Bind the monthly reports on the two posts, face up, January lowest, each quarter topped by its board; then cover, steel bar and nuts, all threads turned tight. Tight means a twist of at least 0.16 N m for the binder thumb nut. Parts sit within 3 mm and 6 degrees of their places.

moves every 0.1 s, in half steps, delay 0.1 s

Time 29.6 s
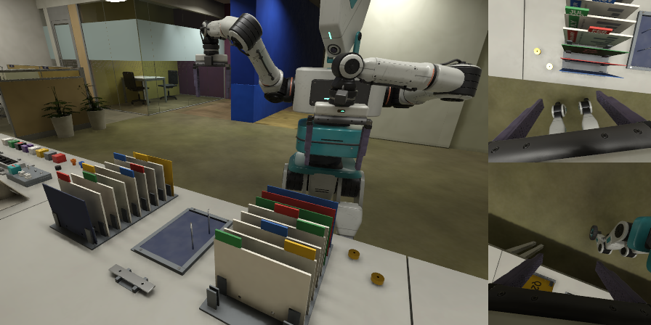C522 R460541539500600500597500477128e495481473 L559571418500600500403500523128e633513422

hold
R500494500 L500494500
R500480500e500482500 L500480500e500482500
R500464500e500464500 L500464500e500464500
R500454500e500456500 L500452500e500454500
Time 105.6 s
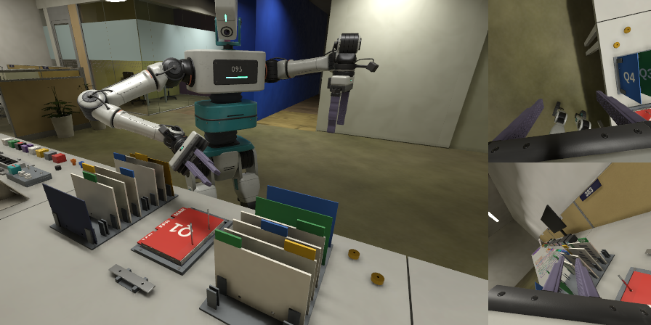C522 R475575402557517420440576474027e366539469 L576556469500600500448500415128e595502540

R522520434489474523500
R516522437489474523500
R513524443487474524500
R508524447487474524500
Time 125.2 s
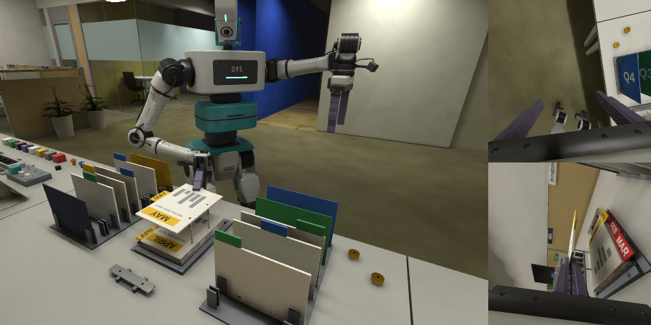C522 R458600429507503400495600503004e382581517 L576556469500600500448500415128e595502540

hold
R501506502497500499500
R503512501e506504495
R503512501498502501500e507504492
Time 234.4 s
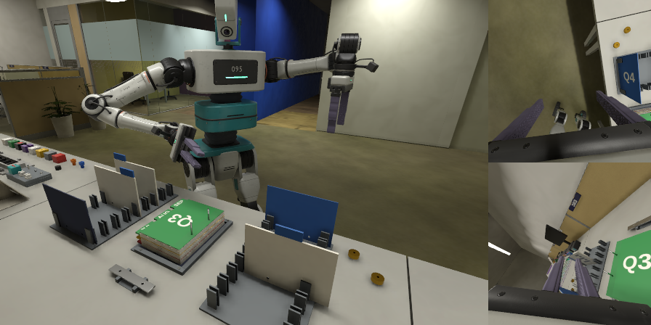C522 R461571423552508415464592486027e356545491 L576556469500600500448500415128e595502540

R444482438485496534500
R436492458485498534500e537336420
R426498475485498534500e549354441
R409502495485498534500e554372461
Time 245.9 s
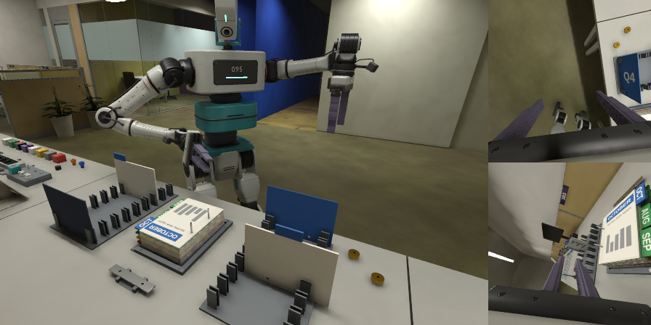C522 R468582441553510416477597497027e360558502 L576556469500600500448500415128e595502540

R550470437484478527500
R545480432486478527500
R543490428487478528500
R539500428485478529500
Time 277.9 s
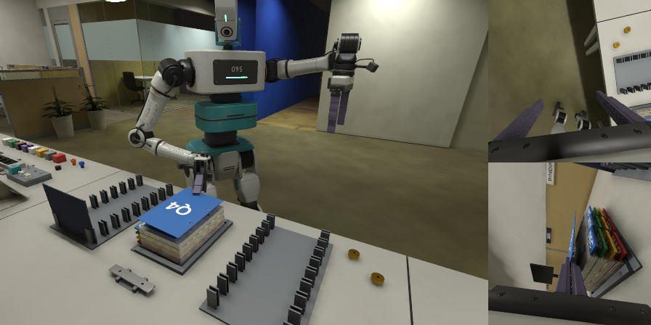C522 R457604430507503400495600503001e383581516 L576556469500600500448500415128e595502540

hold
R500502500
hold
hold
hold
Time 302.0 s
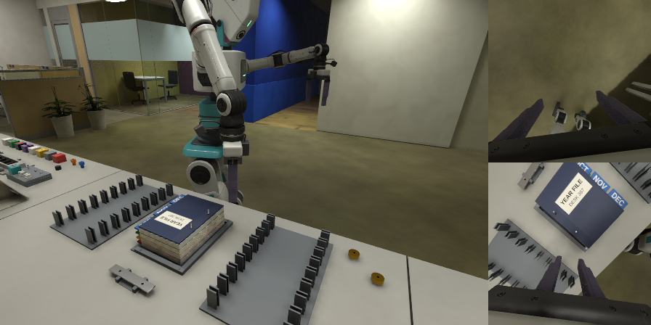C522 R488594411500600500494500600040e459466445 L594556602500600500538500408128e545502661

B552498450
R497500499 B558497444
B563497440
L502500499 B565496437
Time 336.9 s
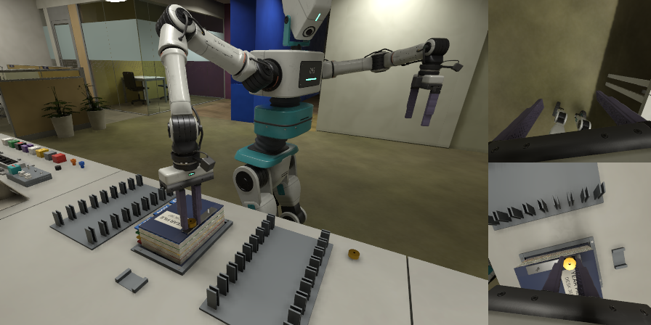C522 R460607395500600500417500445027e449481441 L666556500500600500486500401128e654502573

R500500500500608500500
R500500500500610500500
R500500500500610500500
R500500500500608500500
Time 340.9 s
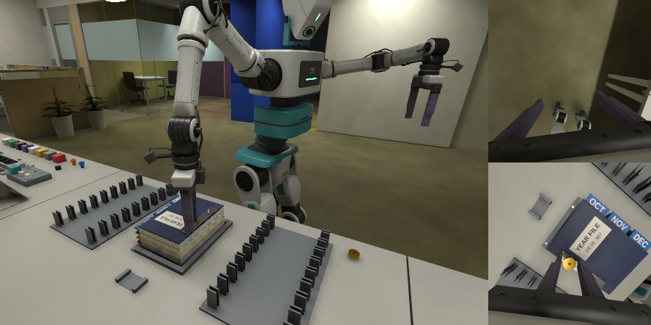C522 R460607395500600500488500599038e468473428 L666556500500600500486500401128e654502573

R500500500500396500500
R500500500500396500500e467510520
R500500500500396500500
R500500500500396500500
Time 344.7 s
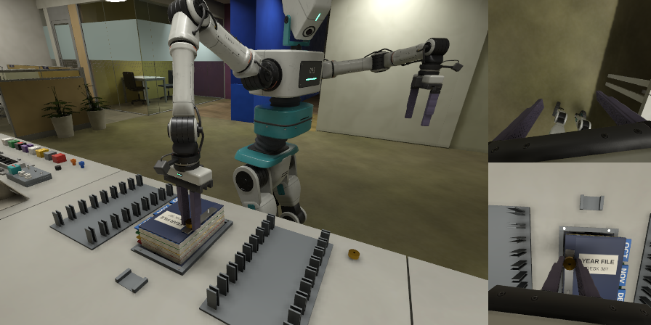C522 R460607395500600500423500564029e460475433 L666556500500600500486500401128e654502573

R500500500500608500500
R500500500500608500500
R500500500500608500500
R500500500500608500500
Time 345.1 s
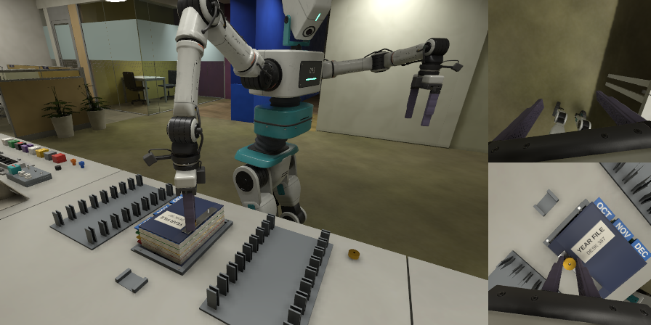C522 R460607395500600500495500600029e467473429 L666556500500600500486500401128e654502573

R500500500500608500500
R500500500500608500500
R500500500500608500500
R500500500500608500500e527500487
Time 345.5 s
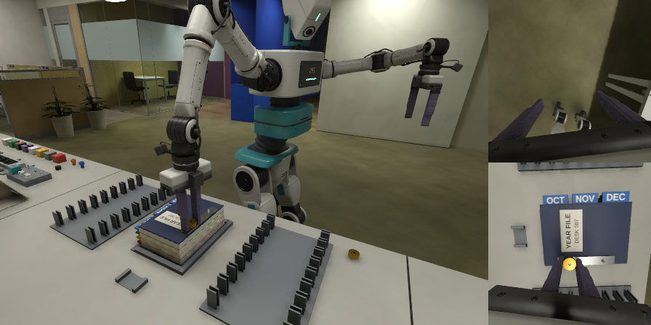C522 R460607395500600500562500578029e474473425 L666556500500600500486500401128e654502573

R500500500500608500500
R500500500500608500500
R500500500500608500500
R500500500500608500500
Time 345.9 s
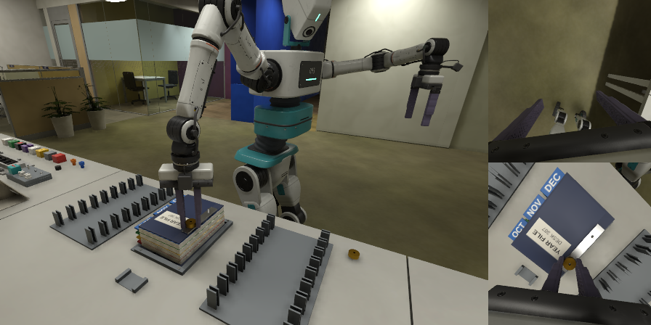C522 R460607395500600500600500498029e481473422 L666556500500600500486500401128e654502573

R501500502500604500500e547510478
R500502500500572500500
hold
R500500500500504500500
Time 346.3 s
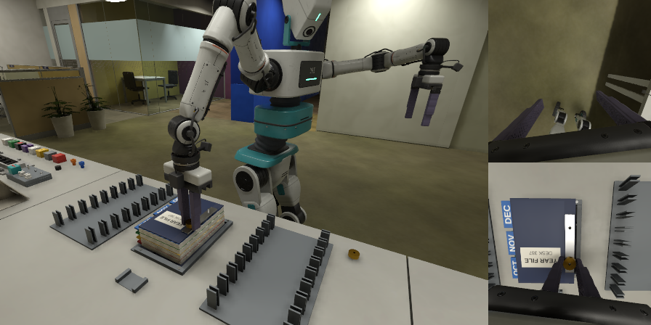C522 R460607395500600500579500439029e489475418 L666556500500600500486500401128e654502573

hold
R500502500500500500510
R500502500500500500509
hold
R500500500
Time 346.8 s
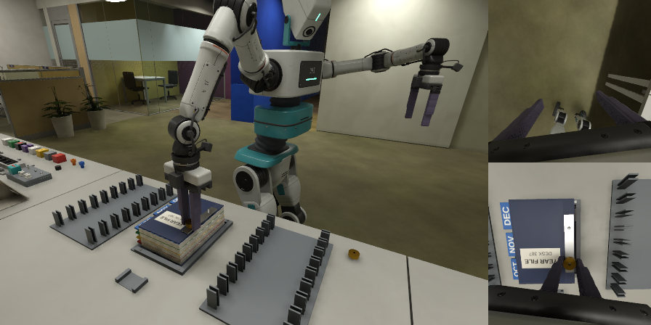C522 R460607395500600500579500439039e489475418 L666556500500600500486500401128e654502573

R500498500500496500500
R500498500500464500500
R500500500500422500500
R500502500500398500500
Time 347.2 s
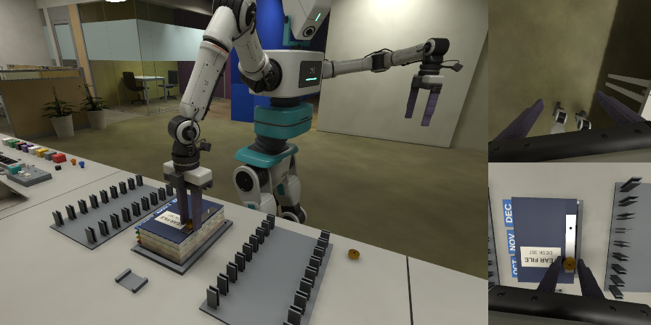C522 R460607395500600500585500448038e488474418 L666556500500600500486500401128e654502573

R500500500500394500500
R500500500500394500500
R500500500500394500500
R500500500500396500500
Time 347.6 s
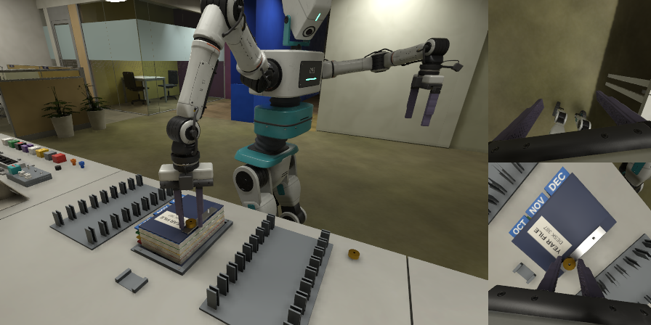C522 R460607395500600500599500514038e481473421 L666556500500600500486500401128e654502573

R498500501500396500500
R500500500498394501500
R500500500498394501500
R500500500501396502500
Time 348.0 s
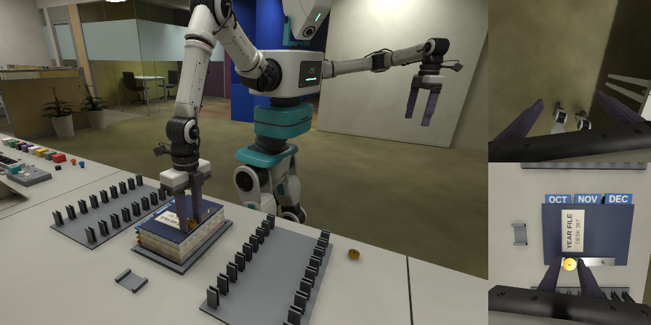C522 R460607394500600500551500586038e474473425 L666556500500600500486500401128e654502573

R500500500501396502500
R500500500500394500500
R501500502500394500500
R500500500500396500500
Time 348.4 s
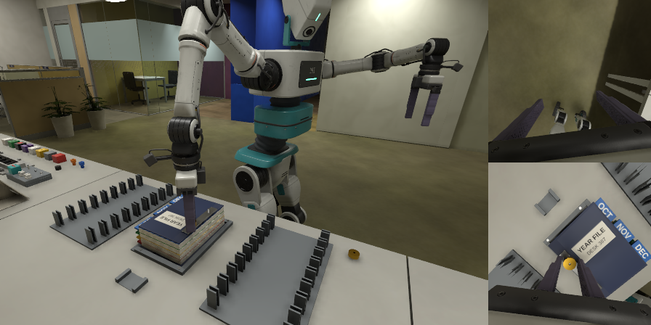C522 R460607395500600500473500596038e468473428 L666556500500600500486500401128e654502573

R500500500500396500500e464510522
R497500499500394500500
R498500501500396500500
R500500500500418500500
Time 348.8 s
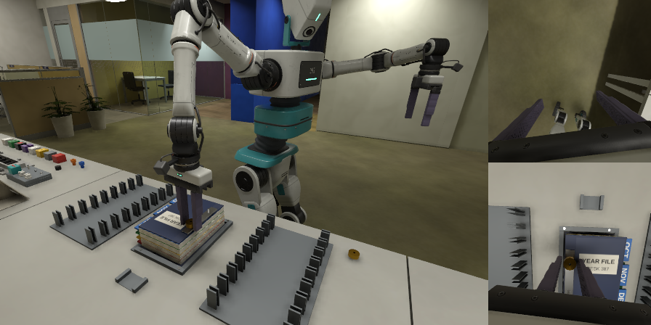C522 R460607395500600500412500548038e461475432 L666556500500600500486500401128e654502573

R501500502500448500500
R500500500500462500500
R500500500500466500500
R500500500500466500500
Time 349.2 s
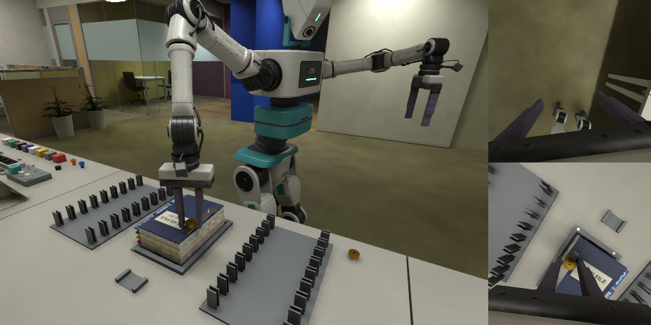C522 R460607395500600500400500502038e457477435 L666556500500600500486500401128e654502573

R500500500500464500500
R500500500500442500500
R500500500500414500500
R500500500500398500500
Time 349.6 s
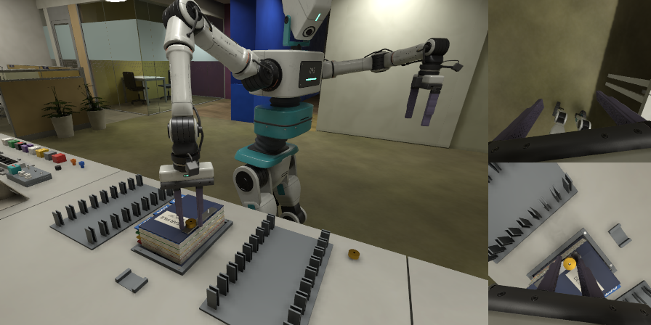C522 R460607395500600500405500469038e455478436 L666556500500600500486500401128e654502573

R500500500500394500500
R500500500500394500500
R502500499500398500500
R500500500500430500500
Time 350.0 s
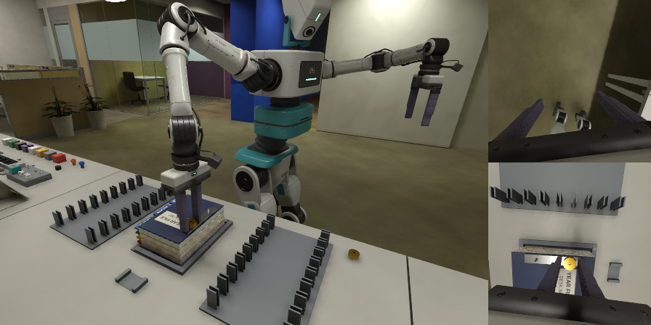C522 R460607395500600500455500411038e450481440 L666556500500600500486500401128e654502573

R500500500500472500500
hold
R500500500500500500491
hold
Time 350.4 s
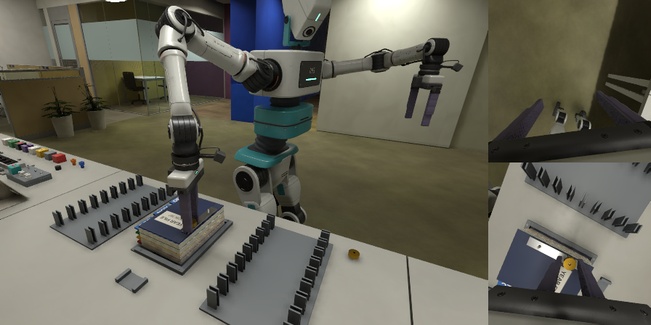C522 R460607395500600500485500401038e448482441 L666556500500600500486500401128e654502573

hold
hold
hold
R500500500500500500491
hold
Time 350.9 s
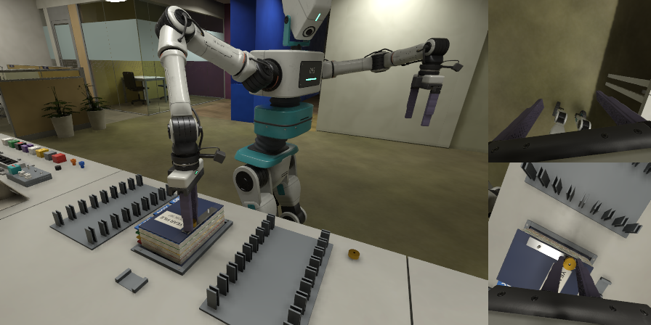C522 R460607395500600500485500401029e448482441 L666556500500600500486500401128e654502573

R500500500500500500510
hold
hold
hold
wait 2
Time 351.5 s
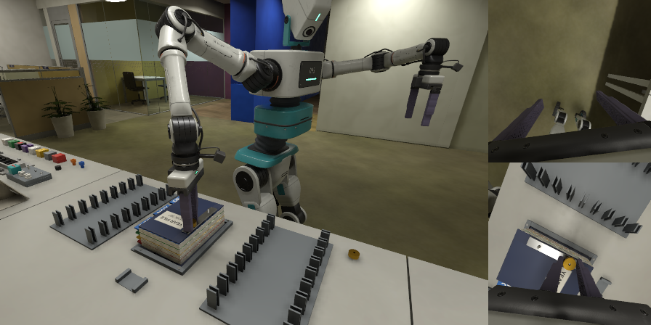C522 R460607395500600500485500401039e448482441 L666556500500600500486500401128e654502573

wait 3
R500500500500498500500
R500498500500484500500
R502498499500472500500
R502498499500480500500
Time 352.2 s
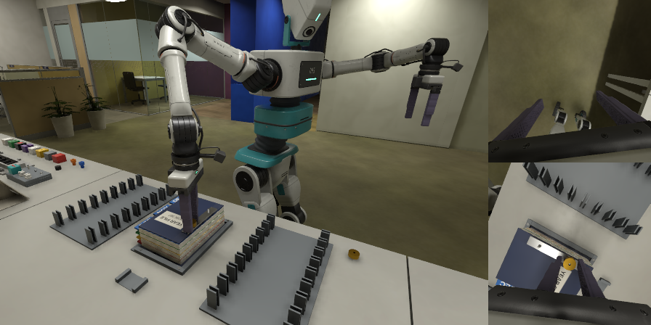C522 R460607395500600500490500401038e448482441 L666556500500600500486500401128e654502573

hold
hold
R500500500500500500491
hold
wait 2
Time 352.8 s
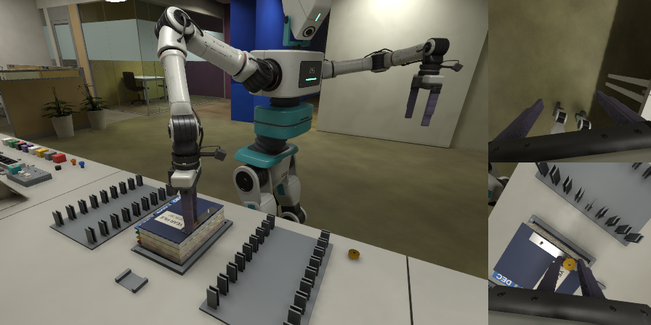C522 R460607394500600500499500400038e447483442 L666556500500600500486500401128e654502573

R500500500500500500491
hold
R500500500500502500491
R500500500500514500500
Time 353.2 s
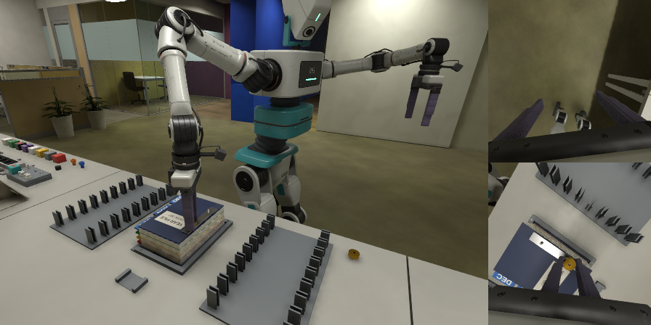C522 R460607395500600500499500400029e447483442 L666556500500600500486500401128e654502573

R500500500500528500500
R500500500500534500500
R500500500500534500500
R500500500500534500500
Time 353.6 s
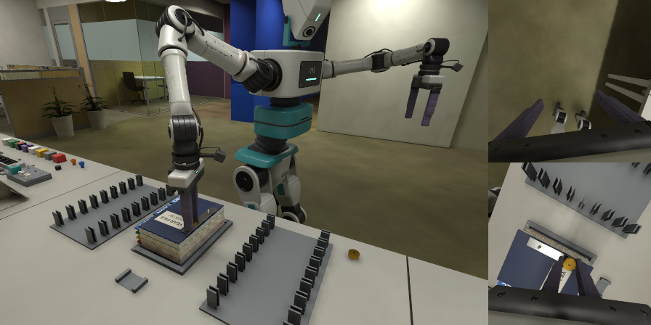C522 R460607394500600500482500402029e448482441 L666556500500600500486500401128e654502573

R500500500500538500500
R500500500500562500500
R500500500500584500500
R500500500500572500500
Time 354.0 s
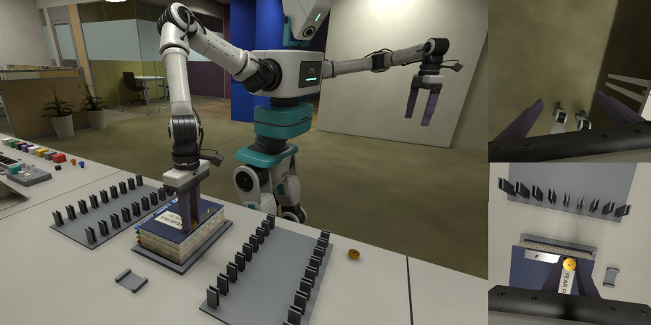C522 R460607394500600500449500414029e451480439 L666556500500600500486500401128e654502573

R501500502500548500500
R501500502500536500500
R501500502500532500500
R501500502500532500500
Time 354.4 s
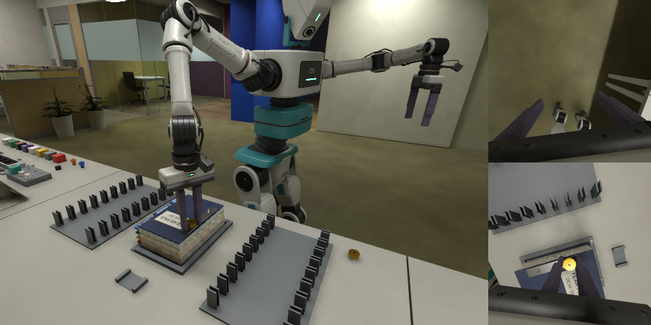C522 R460607394500600500418500443029e454478437 L666556500500600500486500401128e654502573

R501500502500534500500
R501500502500534500500
R501500502500534500500e502498499
R501500502500534500500
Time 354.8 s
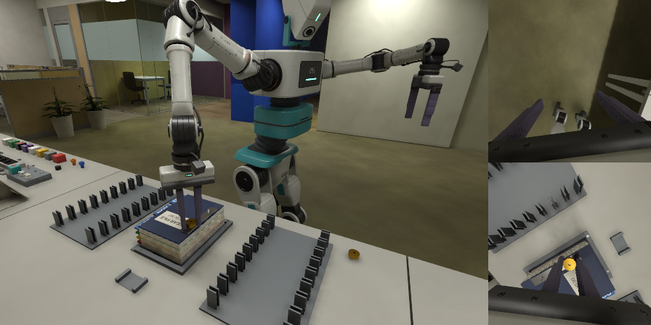C522 R460607394500600500406500465029e456477436 L666556500500600500486500401128e654502573

R501500502500532500500
R501500502500532500500
R501500502500538500500
R502500504502562499500
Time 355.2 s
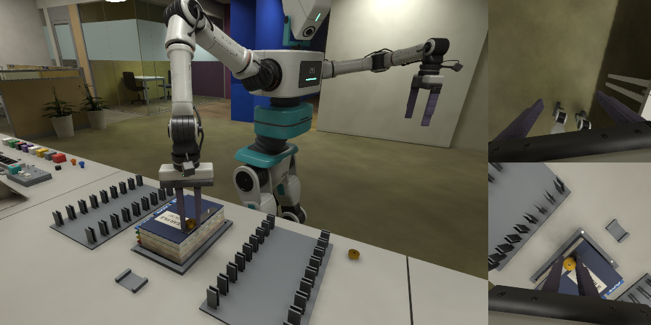C522 R460607394500600500400500490029e457477435 L666556500500600500486500401128e654502573

R502500504502588499500
R504500503500600500500
R504500503500602500500
R500500500500492500500
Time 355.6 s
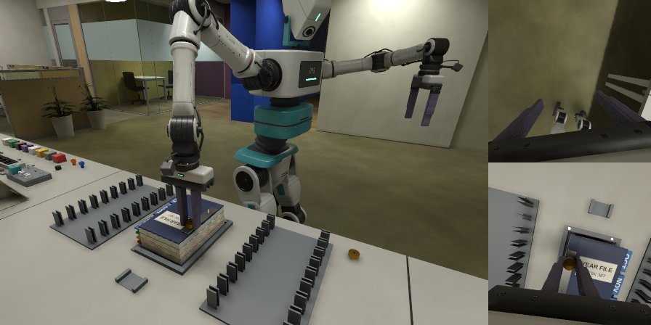C522 R460607394499600500412500548029e462475432 L666556500500600500486500401128e654502573

hold
hold
hold
hold
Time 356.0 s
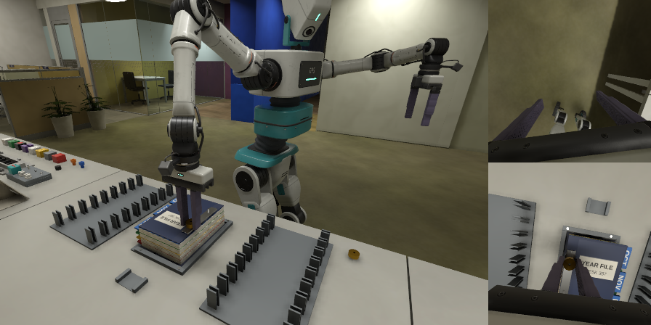C522 R460607394499600500410500545029e462475432 L666556500500600500486500401128e654502573

hold
hold
hold
R500500500502540499500
R500500500501582497500
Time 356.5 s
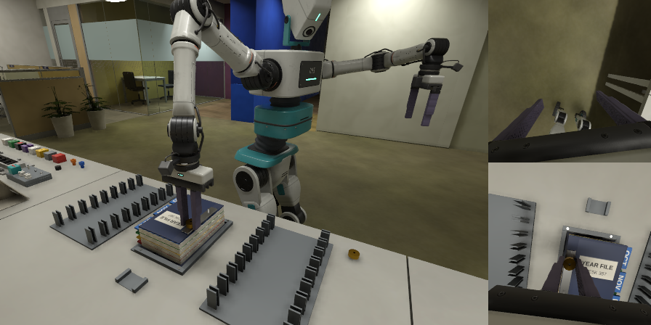C522 R460607394500600500412500548029e462475432 L666556500500600500486500401128e654502573

R500500500500598500500
R502500499500594500500
R502500499500570500500
R502500499500546500500
